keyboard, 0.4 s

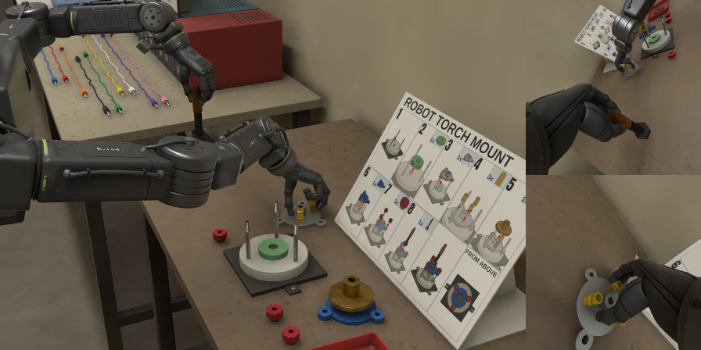R 75 692 1191, 6 99 -12, 92 0 40, 50, tips 13 6 105, 20 70 106, 5 68 105, -8 34 56, -18 33 50. L -160 525 1407, 0 100 0, -90 0 43, 15, tips 13 -24 104, 18 -53 106, 4 -50 105, -10 -45 102, -23 -46 92. Base. Camera 715, -1 46 89, 100 2 0

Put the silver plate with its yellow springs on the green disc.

R> x9 thumb 0 3 0 index 0 -6 0 middle 1 -1 0 L> x15
